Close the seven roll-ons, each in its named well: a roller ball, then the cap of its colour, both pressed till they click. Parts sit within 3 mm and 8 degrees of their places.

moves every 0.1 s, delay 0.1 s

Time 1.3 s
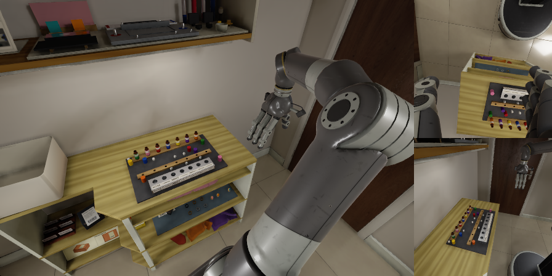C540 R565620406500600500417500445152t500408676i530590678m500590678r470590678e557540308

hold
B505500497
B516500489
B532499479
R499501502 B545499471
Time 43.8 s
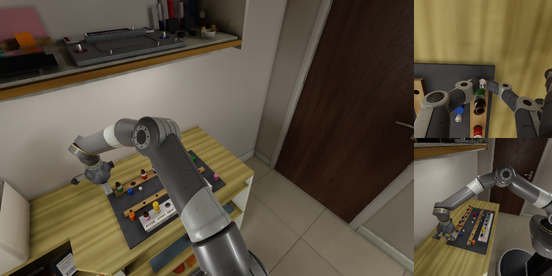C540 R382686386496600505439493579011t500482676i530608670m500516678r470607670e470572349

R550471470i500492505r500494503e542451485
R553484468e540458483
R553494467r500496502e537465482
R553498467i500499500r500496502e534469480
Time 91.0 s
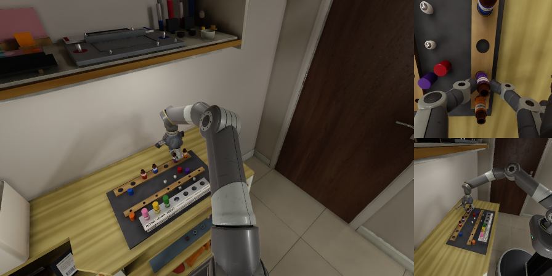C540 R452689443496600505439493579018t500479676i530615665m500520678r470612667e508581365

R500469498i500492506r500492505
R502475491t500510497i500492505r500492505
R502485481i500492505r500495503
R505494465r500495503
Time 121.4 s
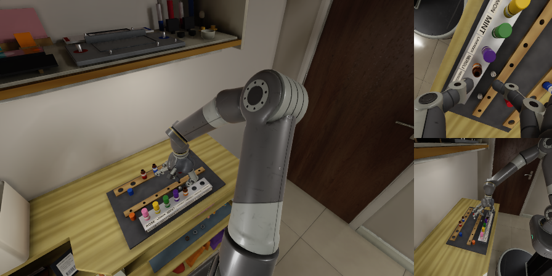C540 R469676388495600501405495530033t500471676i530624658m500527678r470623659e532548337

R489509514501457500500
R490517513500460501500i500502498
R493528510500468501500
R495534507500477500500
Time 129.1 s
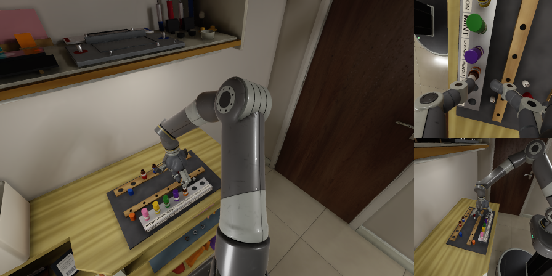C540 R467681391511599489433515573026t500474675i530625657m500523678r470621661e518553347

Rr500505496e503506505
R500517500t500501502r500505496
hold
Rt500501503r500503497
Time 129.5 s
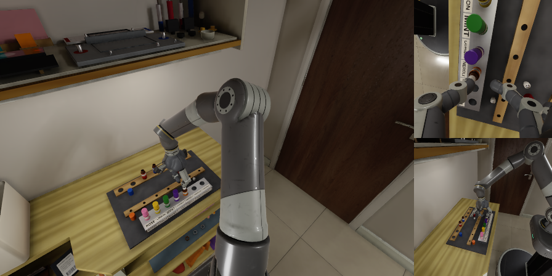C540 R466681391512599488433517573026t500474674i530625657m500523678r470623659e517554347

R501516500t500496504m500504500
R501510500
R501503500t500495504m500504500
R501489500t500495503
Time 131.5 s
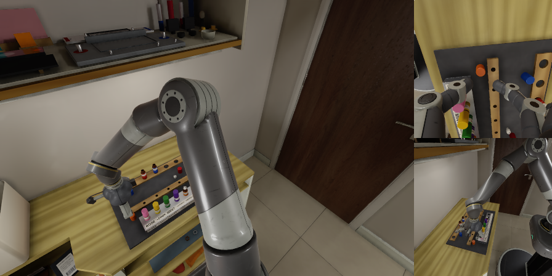C540 R414685357497600506451494587035t500470676i530625657m500528678r470624657e488549337

R501519500
R501509500
hold
hold
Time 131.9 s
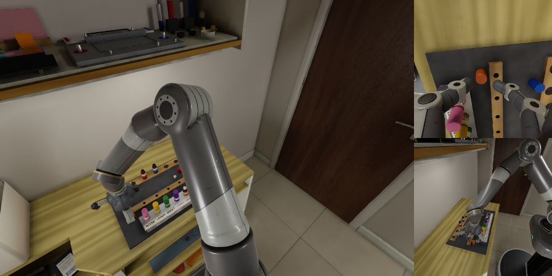C540 R414690357496600506451493587035t500470676i530625657m500528678r470624657e486552339

hold
R501504500e500503503
R501510499e498506505
R501514499e495507505
R500514500e494507505
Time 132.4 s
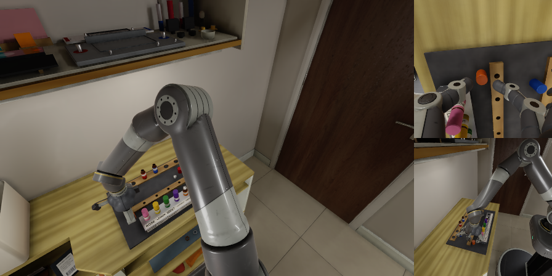C540 R415693357496600506451493587035t500470676i530625657m500528678r470624657e485553340

R500511500e495506504
R500506500
R500503500
hold
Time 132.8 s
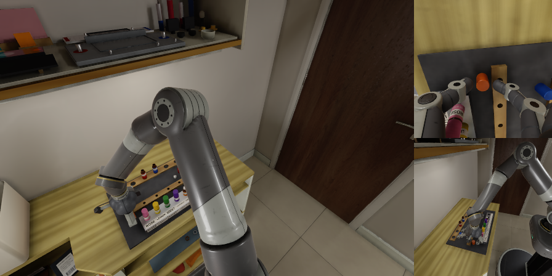C540 R415697357496600506451493587035t500470676i530625657m500528678r470624657e483555341

hold
hold
Rt500505500m500495500
Rm500494500
Rt500505500m500494500
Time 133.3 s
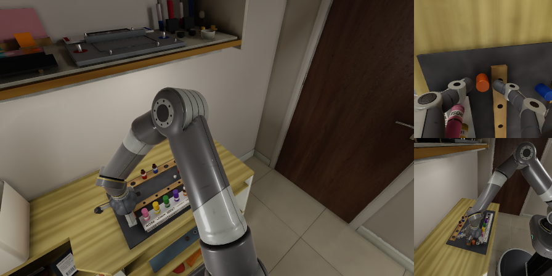C540 R415697357496600506451493587031t500472676i530625657m500526678r470624657e483555341

Rt500506500m500494500
Rt500505500m500494500
Rt500505500m500494500
Rt500502499i500499501m500495498r500499501
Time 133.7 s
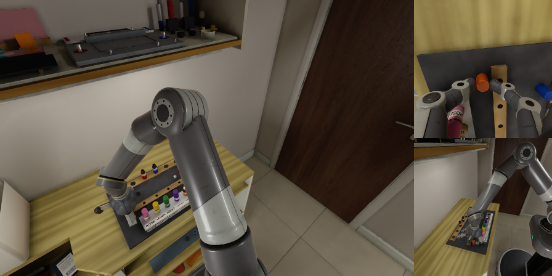C540 R415697357496600506451493587021t500477676i530625657m500520679r470624657e483555341

Rt500506497i500494505m500490495r500495505
Rt500509496i500493506m500485493r500493506
Rt500510496i500492506r500492506
R500499500i500492506m500486495r500492506
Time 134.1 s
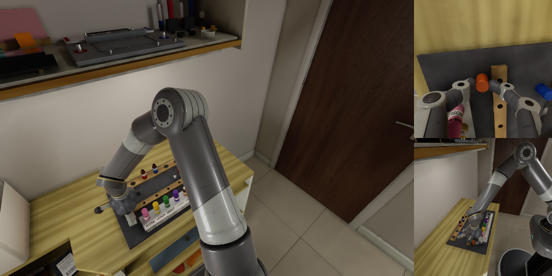C540 R415697357496600506451493587018t500477676i530619662m500519678r470619662e483555341

R500493500i500492506r500492506
R500485500i500492505r500492505
R500474500i500492505r500492505
R502463501i500492505r500492505
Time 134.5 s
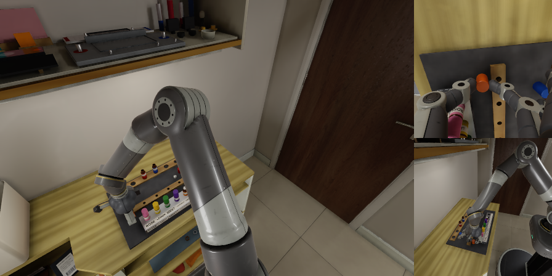C540 R415693357496600506451493587018t500478676i530609669m500519678r470609669e486552339

R509457504i500492505r500492505
R518457509500499500500i500492504r500492504e530478483
R533462517500497500500e537480484
R547469523499497499500i500495502r500497501e541481483
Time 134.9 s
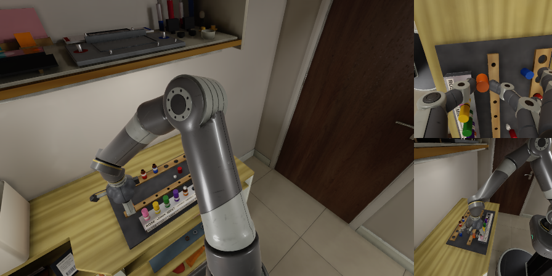C540 R420674360496600507450492586018t500478676i530599674m500519678r470599675e499542331

R556481526499497499500i500496502r500496501e539486486
R558492528499496500500
R558498529499496500500
R558501528500496499500
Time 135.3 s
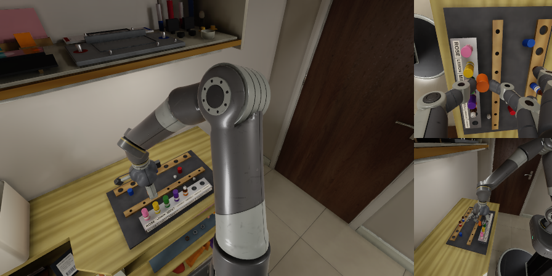C540 R444667371495600506445493583018t500478675i530595676m500519678r470594676e515537325

R556504526500496499500
R551507525500496499500e527504502
R539511519e521506507
R524513512500499500500e511506508
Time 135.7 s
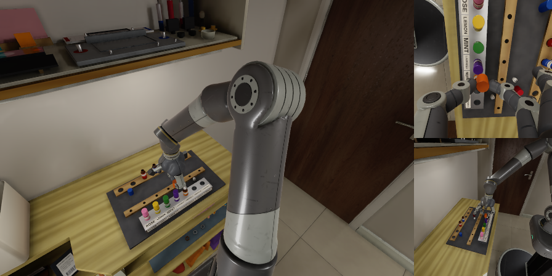C540 R468669382495600505440493580018t500478675i530594677m500519678r470594676e526538325

R510508505
hold
R501500500
R500500500
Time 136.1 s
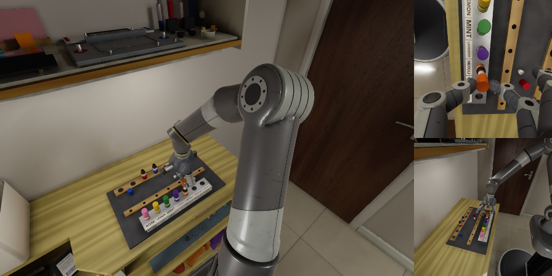C540 R472672384495600505439493579018t500478675i530594677m500519678r470594676e527539326

R499501500
R499505500500500499500
R499510500499500499500
R499513500
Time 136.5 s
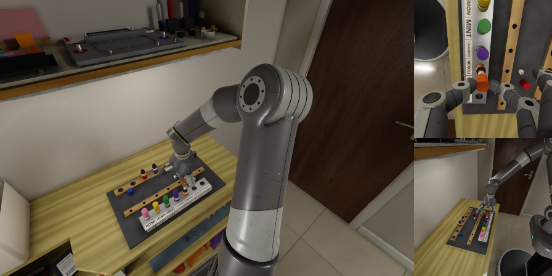C540 R472674385496600505439494579018t500478675i530594677m500519678r470594676e526540329

R500514500
R500512499
R500509500
R500508500
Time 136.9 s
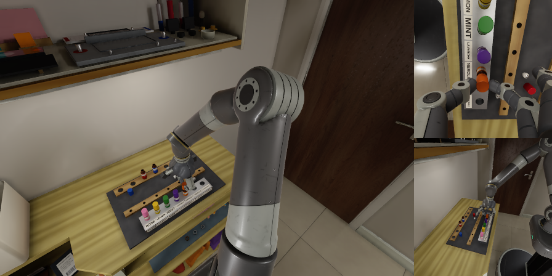C540 R472679384496600504439494579018t500478675i530594677m500519678r470594676e526542332

R500507500
R500504500
hold
hold
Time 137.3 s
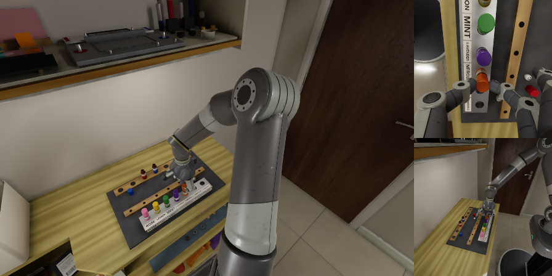C540 R472682384496600504439494579018t500478675i530594677m500519678r470594676e525543333

R500500500t500507498m500489497
R500501500t500502499m500496499
R500500500t500499500m500501500
R500498500t500498500m500502500
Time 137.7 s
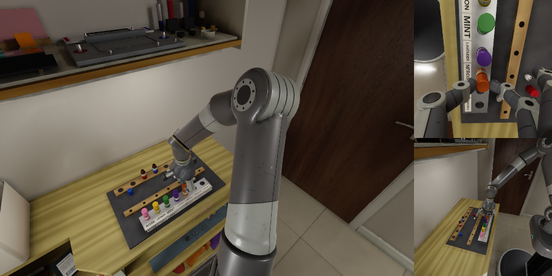C540 R472682384496600504439494579021t500476676i530594677m500521678r470594676e525543333

R500495500499500499500t500497500m500503500
R500493500498500498500t500496500m500503499
R498491503496500497500t500494500i500515492m500506500r500514493
R496490505494500495500t500496500i500520489m500505500r500517491
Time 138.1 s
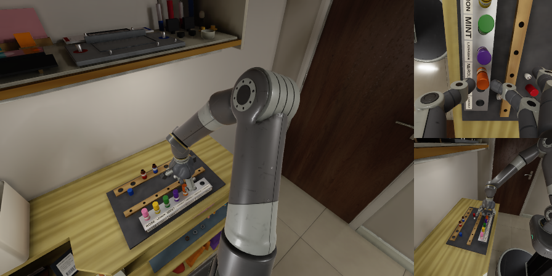C540 R471679385499600501439498580028t500473676i530598675m500524678r470597675e525543334

R492493512493500494500i500523486r500520488
R488496517493500494500i500515489r500514491
R488501515494500495500i500510492r500511492
R492504510496500497500i500506495r500509493e493516518
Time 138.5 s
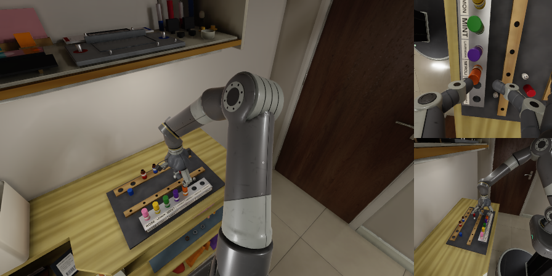C540 R468677390507599491440512579034t500470676i530621660m500527678r470618662e520549341

R496506504498500498500
R500508501
R500510500
R500514500
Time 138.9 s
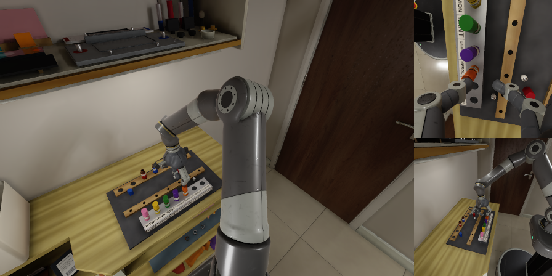C540 R466679392509599488440515579034t500470675i530624657m500527678r470624657e518552346

R500516500t500500501
R501518500i500500499
hold
Rt500501502i500502498
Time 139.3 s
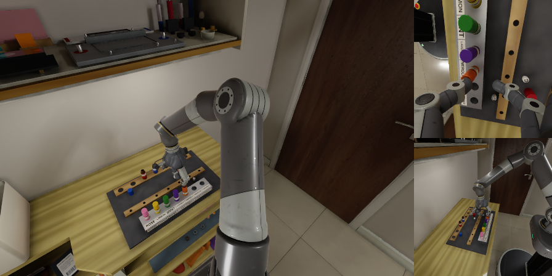C540 R466680392511598486441517579035t500469675i530621660m500527678r470624657e517554347

hold
Rt500502503
R501516499
R501511499
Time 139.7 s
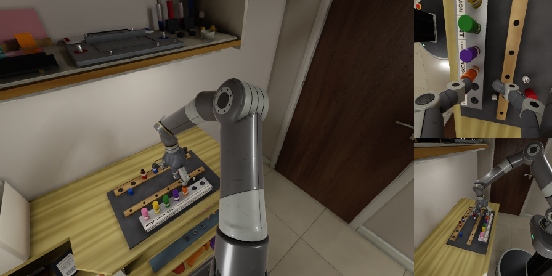C540 R466679392511598486441518578036t500469675i530623659m500527678r470624657e516554347

R501504500
R501494500t500502502
R500484500
R493484503503500503500t500501500
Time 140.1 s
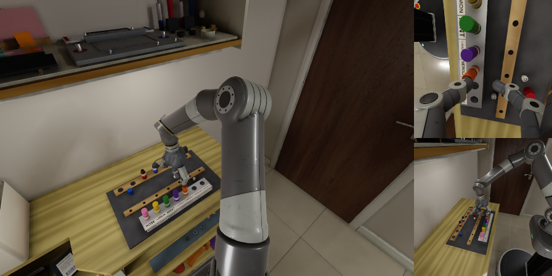C540 R466676391510599488440515579034t500471678i530623658m500527678r470624657e518551343

R483492507503500503500t500499499
R467498513503500503500t500499498
R454500519504500503500e481514515
R446502521505499504500e477518518
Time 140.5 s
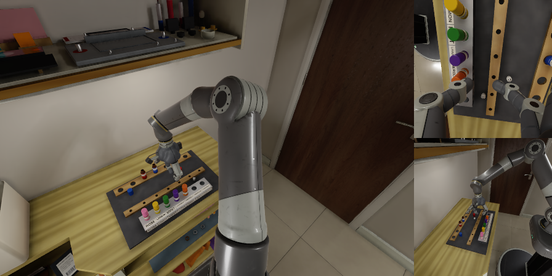C540 R453674397505600493440509579034t500470676i530623658m500527678r470624657e513553347

R444504522506499504500e473520517
R444507523506500504500
R444511522506500505500
R448513521505500504500
